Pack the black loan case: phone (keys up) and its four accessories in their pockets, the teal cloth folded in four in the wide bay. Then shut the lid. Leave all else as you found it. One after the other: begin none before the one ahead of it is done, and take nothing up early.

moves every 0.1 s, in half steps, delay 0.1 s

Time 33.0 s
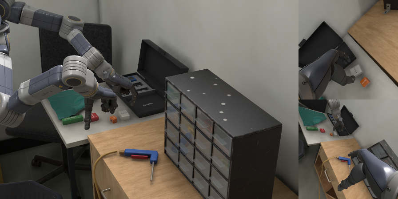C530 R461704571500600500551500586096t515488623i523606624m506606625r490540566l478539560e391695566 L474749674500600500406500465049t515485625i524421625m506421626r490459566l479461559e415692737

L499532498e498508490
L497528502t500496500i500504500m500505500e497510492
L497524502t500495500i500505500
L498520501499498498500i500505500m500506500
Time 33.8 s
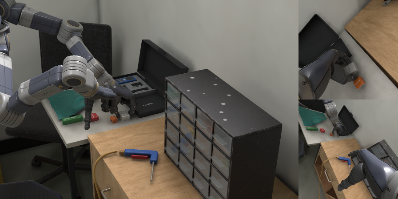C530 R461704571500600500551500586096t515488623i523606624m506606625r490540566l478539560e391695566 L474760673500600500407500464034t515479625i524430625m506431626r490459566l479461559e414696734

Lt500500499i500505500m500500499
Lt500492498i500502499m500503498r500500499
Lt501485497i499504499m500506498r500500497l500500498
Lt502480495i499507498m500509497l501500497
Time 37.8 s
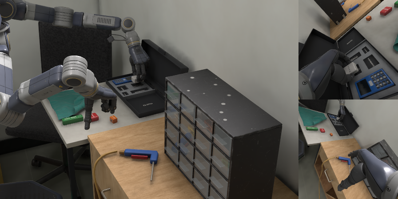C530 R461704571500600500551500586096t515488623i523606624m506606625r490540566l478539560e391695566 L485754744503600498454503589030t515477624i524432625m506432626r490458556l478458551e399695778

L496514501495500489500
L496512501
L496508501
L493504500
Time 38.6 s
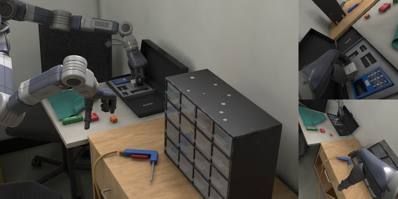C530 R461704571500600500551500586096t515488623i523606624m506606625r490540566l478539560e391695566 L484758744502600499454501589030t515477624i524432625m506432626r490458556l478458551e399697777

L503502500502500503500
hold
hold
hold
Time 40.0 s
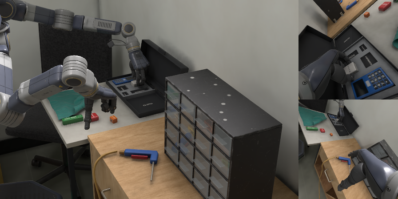C530 R461704571500600500551500586096t515488623i523606624m506606625r490540566l478539560e391695566 L485759743500600500454500589030t515478624i524432625m506432625r490458556l478458551e400696776

L496498501t500502500i500497500m500497500r500501500
L497486502t500502500i500496500m500496500
L498468501t500503500i500496500m500496500e503482508
L495446496t500502500i500496500m500496500r500500503l501502502e501472516
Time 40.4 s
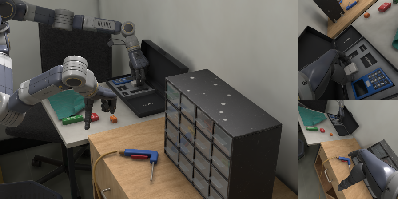C530 R461704571500600500551500586096t515488623i523606624m506606625r490540566l478539560e391695566 L485756743500600500454500589038t514481624i524428625m506428625r490458556l478458551e400695777

L488434486t501502500i500496500m500496500r500501504l501502505
R497498502 L473450461t501507500i500492500m500491500r500501507l500501504
L459474434i500493500l500501503
L449492416r500500504l500500502e485508513
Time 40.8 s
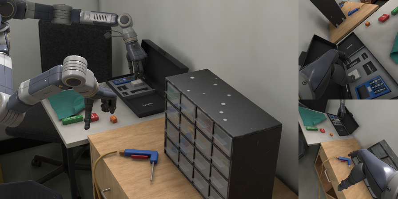C530 R461704571500600500551500586096t515488623i523606624m506606625r490540566l478539560e391694566 L481746737501600501454500589049t515485624i524421625m506421626r490460562l478460556e398692781

L447498410e489508508
L443502408r500500502l500500502e495506503
L443504408e500506497
L444502410498502501500e506504491
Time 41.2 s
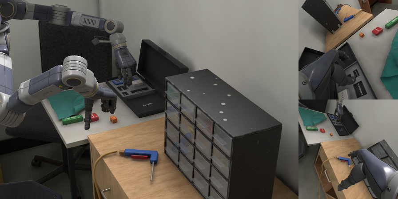C530 R461704571500600500551500586096t515488623i523606624m506606625r490540566l478539560e391695566 L468746715500600501454499589055t515488624i524419625m506418626r490460566l478461558e395693784

L446502408l501500501e512500486
L446502408l501500501
L444502410
L444502410
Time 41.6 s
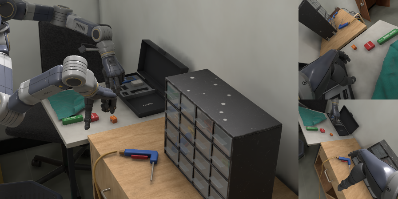C530 R461704571500600500551500586096t515488623i523606624m506606625r490540566l478539560e391695566 L456747695500600501455500589055t515489624i524419625m506418626r490460566l479461559e398694780

L444502410
L448504415e529500461
L453502423e529498461
L466500444
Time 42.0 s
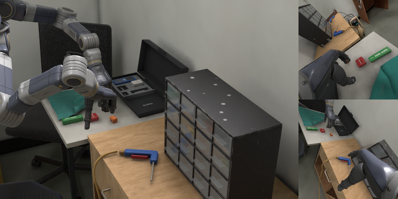C530 R461704571500600500551500586096t515488623i523606624m506606625r490540566l478539560e391695566 L445748676500600500455500589055t515489624i524419625m506418626r490460566l479461559e404694771

L475500464
L487500485
hold
hold
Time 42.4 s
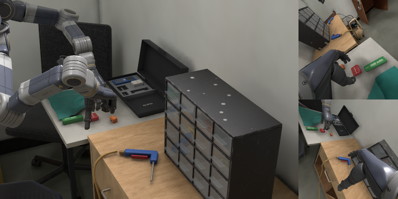C530 R461704571500600500551500586096t515488623i523606624m506606625r490540566l478539560e391695566 L442748671500600500455500589055t515489624i524419625m506418626r490460566l479461559e406694768

L498498501
hold
L498496501
L500496503
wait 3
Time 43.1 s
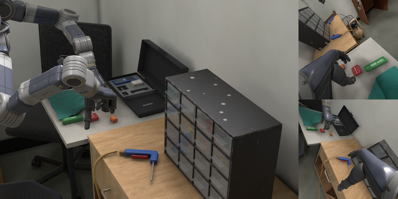C530 R461704571500600500551500586096t515488623i523606624m506606625r490540566l478539560e391695566 L442747671500600500455500589055t515489624i524419625m506418626r490460566l479461559e406694768

L497510500
L499522498
L498530497500498500500
L498534497
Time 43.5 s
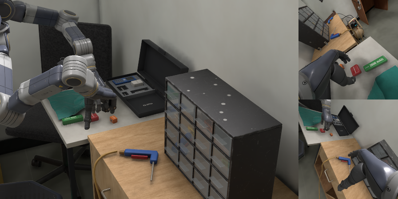C530 R461704571500600500551500586096t515488623i523606624m506606625r490540566l478539560e391695566 L442751670500600500454500589055t515489624i524419625m506418626r490460566l479461559e406696768

L497534500
L498530501t500496500i500504500m500504500e497510495
L498524501t500495500i500505500m500505500e498506497
L496520501t500495500i500505500m500505500e496508498
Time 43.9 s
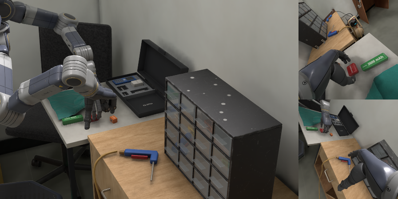C530 R461704571500600500551500586096t515488623i523606624m506606625r490540566l478539560e391695566 L442758670500600500454500589051t515487624i524421625m506420626r490460566l479461559e404699767

L497512502t500496500i500505500m501505500
Lt500496500i500505500m501505500
Lt500496500i500505500m500505500
Lt500496500i500505500m500506500
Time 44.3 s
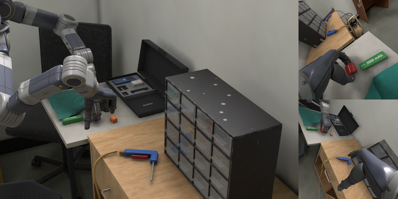C530 R461704571500600500551500586096t515488623i523606624m506606625r490540566l478539560e391695566 L442760670500600500454500589039t515481625i524428625m507427626r490460566l479461559e404700766

Lt500501500i499500500m500506500
Lt500494499i499502500m500502499
Lt500486498i499505499m500504498r500500497l500500498
Lt501480496i500508498m499506497
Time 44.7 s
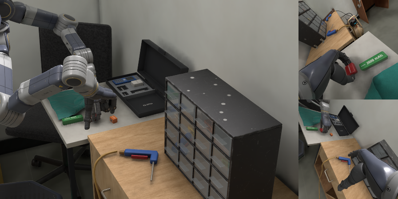C530 R461704571500600500551500586096t515488623i523606624m506606625r490540566l478539560e391695566 L442760670500600500454500589038t515481625i523429626m507429626r490460566l479461559e404700766

L498496501t501482496m499508497r500500497l501500497
L498484501t501482496i499510498m500510497r500500497
L498466501m500510497r500500497l501499498
L500446507500496500500r500500497l500500498
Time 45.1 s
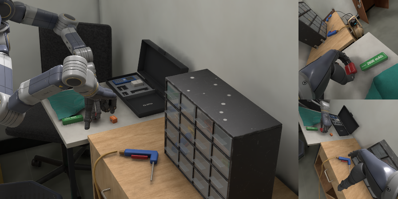C530 R461704571500600500551500586096t515488623i523606624m506606625r490540566l478539560e391695566 L442758670500600500454500589036t515480624i524429625m507429625r490460562l479461556e404700766

L503436515500490500500e506472515
L510454532500478500500r500499497l500500498e497478524
L516478547500468500500e486494529
L519494555500464500500e479504529
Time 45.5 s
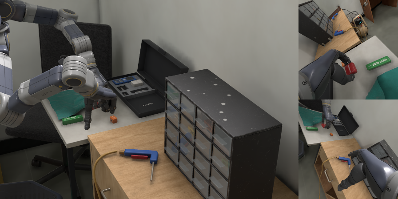C530 R461704571500600500551500586096t515488623i523606624m506606625r490540566l478539560e391695566 L445747676500600500441500580036t515480624i523429625m507429625r490459558l479460553e404695772

L519498555500464500500t502482496r500499498l500499498
L519500555500464500500
L521500554500462500500
L519498555500462500500t501482496r499499499l500499499
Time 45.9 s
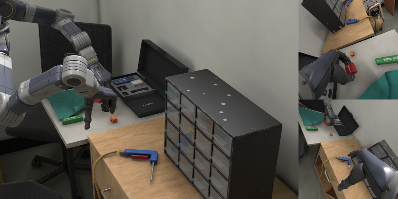C530 R461704571500600500551500586096t515488623i523606624m506606625r490540566l478539560e391695566 L450747688500600500421500561036t516480624i523429625m507429625r490458556l478459551e398697777

L519498555500462500500
L520500557502464499500e486504515
L519500555502464499500e488502514
L519498555500462500500
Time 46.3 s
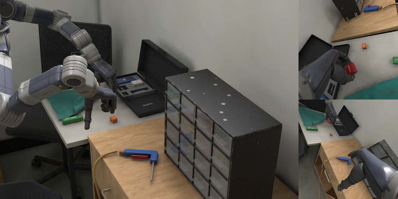C530 R461704571500600500551500586096t515488623i523606624m506606625r490540566l478539560e391695566 L454747699500600500408500539036t516480624i523429625m507429625r490458556l478458551e395699780

L519498555500462500500
L519500555500464500500
L521498554500464500500
L521498554502462499500e497500502
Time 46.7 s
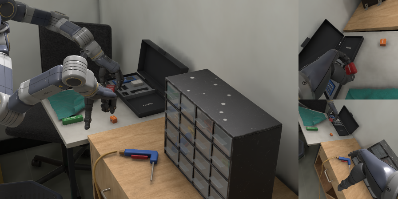C530 R461704571500600500551500586096t515488623i523606624m506606625r490540566l478539560e391695566 L459747712500600499400500509036t516480624i523429625m507429625r490458556l478458551e391702782

L520500557502462499500e498498501
L520500557500464500500e498502501
L519498555500464500500e500502500
L519498555500462500500
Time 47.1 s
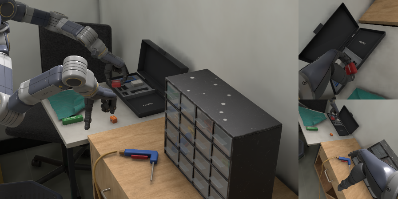C530 R461704571500600500551500586096t515488623i523606624m506606625r490540566l478539560e391695566 L464747722500600499401500484036t516480624i523429625m507429625r490458556l478458551e391702783

L518500553500464500500
L516506547501468502500
L514512541503472500500
L508522526502482499500
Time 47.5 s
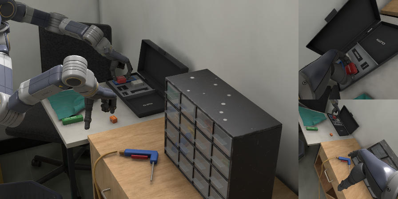C530 R461704571500600500551500586096t515488623i523606624m506606625r490540566l478539560e391695566 L468748733499600500409499459036t516480624i523429625m507429625r490458556l478458551e391702782

L502528510
L500518503
hold
hold
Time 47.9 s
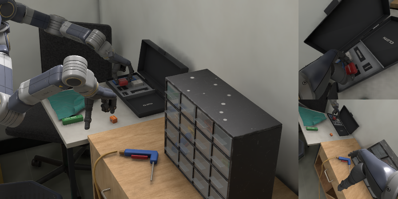C530 R461704571500600500551500586096t515488623i523606624m506606625r490540566l478539560e391695566 L469753736500600500411500454036t516480624i523429625m507429625r490458556l478458551e390705781

L496506501503500498500
L497512502508500497500e505498497
L497516502510500498500e508496494
L498514504510500498500
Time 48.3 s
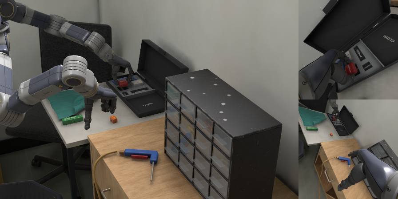C530 R461704571500600500551500586096t515488623i523606624m506606625r490540566l478539560e391695566 L469754736501600504411503454036t516480624i523429625m507429625r490458556l478458551e391705780

L497512502506500498500
L497508500
L495506496
L495502493
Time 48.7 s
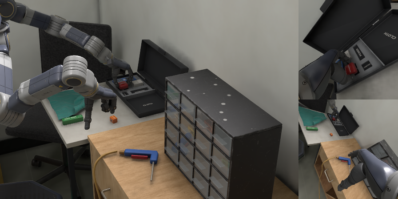C530 R461704571500600500551500586096t515488623i523606624m506606625r490540566l478539560e391695566 L469757736502600508411505454036t516480624i523429625m507429625r490458556l478458551e391705779

L496502498491500501500
L499506506483500504500
L500506507488500504500
L499504506496500501500
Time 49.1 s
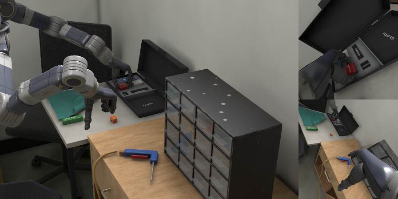C530 R461704571500600500551500586096t515488623i523606624m506606625r490540566l478539560e391695566 L469758736500600500411500454036t515480624i523429625m506429625r490458556l478458551e389706780

hold
L498500501
hold
hold
L497500502t501486497i499507498m500507498
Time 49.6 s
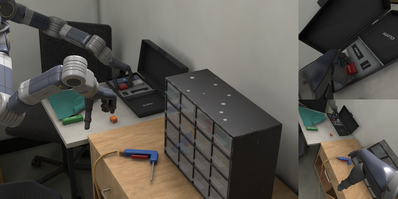C530 R461704571500600500551500586096t515488623i523606624m506606625r490540566l478539560e391694566 L469759736500600500411500454036t515480624i523429625m506429625r490458556l478458551e389707780

Lt500495499i500503499m500502499
L498500501t500501500i500499500m500499500
L498498501t500502500i500498500m500498500
L498486501t500503500i500496500m500497500
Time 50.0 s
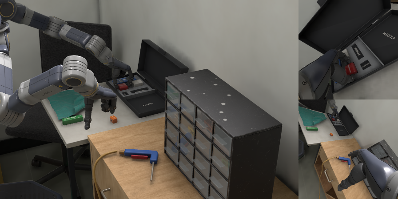C530 R461704571500600500551500586096t515488623i523606624m506606625r490540566l478539560e391694566 L469759736500600500411500454039t515482624i523428625m507428625r490458556l478458551e389707780

L497468500t500503500i500496500m500496500
L498448497i500496500m500496500e515476507
L498436487t500495500i500503500m500503500r500502510l501503509e523470501
L495450457500498500500t500493500i500503500e535480480
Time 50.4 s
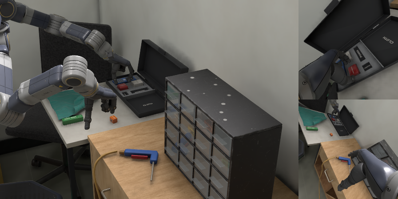C530 R461704571500600500551500586096t515488623i523606624m506606625r490540566l478539560e391695566 L469751735500600500411500454046t515484624i523424625m507424625r490458556l478459551e390704781

L492472425498496501500t500496500m500503500e545490456
L493490405500494500500t500495499i500502500m500502499e551498437
L492500398500494500500t500490498i500505499m499505498r500500498l500499498e552500427
L491504396500494500500t499500500i500501500m499500500r500500501l500499500e547500421
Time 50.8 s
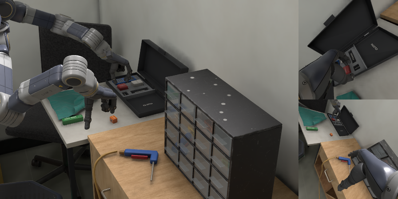C530 R461704571500600500551500586096t515488623i523606624m506606625r490540566l478539560e391694566 L468746718500600500413500451034t515477624i523428625m507429625r490460566l479461559e399701773

L491502399500494500500t500504501m500498501e544496416
L490502398500494500500t500505501e539496412
L490502398500494500500e534494408
L491502396500494500500e526490404
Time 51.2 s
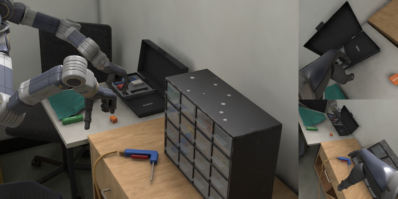C530 R461704571500600500551500586096t515488623i523606624m506606625r490540566l478539560e391695566 L466747692499600500416500446035t515478624i523429625m506428625r490460566l478460559e410701750

L492502398499494498500e519488401
L491502406499494498500e513488406
L492500415e505490413
L493500437500498500500e502488433
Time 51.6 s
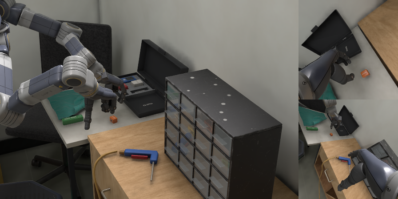C530 R461704571500600500551500586096t515488623i523606624m506606625r490540566l478539560e391695566 L464747671500600500418500443035t515478624i523429625m506428625r490460566l478460559e413698729

L494500460500498500500
L497500482
hold
hold
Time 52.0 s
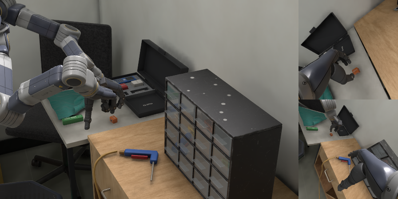C530 R461704571500600500551500586096t515488623i523606624m506606625r490540566l478539560e391695566 L464748666500600500419500442035t515478624i523429625m506428625r490460566l478460559e413697723

hold
L497508502
L497520502499498498500
L497530502
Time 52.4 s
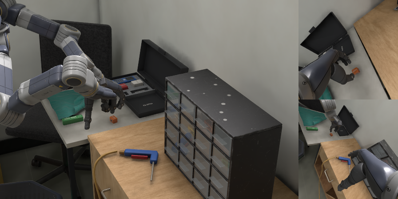C530 R461704571500600500551500586096t515488623i523606624m506606625r490540566l478539560e391695566 L464749666500600500419500442035t515478624i523429625m506428625r490460566l478460559e413697723

L497534502500498500500
L498532501
L498528501t500495500i500504500m500504500
L497526502t500494500m500505500
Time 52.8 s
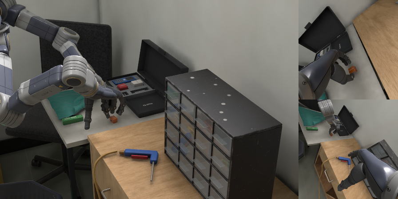C530 R461704571500600500551500586096t515488623i523606624m506606625r490540566l478539560e391695566 L464757666500600500419500441033t515477624i523429625m506429625r490460566l478460559e411701722

L497520502i500504500m500505500
L498510501t500496500i500504500m500505500
Lt500496500i500504500m500505500
Lt500496500i500505500m500505500
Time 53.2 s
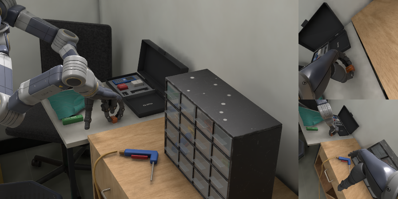C530 R461704571500600500551500586096t515488623i523606624m506606625r490540566l478539560e391695566 L464760666500600500420500441022t515471624i523434625m506435625r490460566l478460559e410702722

Lt500496500i500505500m500505500
Lt500499500i500501500m500501500
Lt500492497i500502499m500503498r500500498l501500499
Lt501485495i499505498m500506497r500500497l501500497
Lt502482494i499507497m499508496
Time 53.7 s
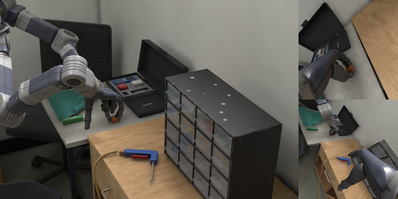C530 R461704571500600500551500586096t515488623i523606624m506606625r490540566l478539560e391695566 L464760666500600500420500441018t515470625i524437626m506437626r490460566l479460559e410702722

L497496502r500500497l501500497
L497484502t501484495i499508498m499509497r500500497
L500466503m500508497l500500498
L500448510r500500497l500500498e514476512
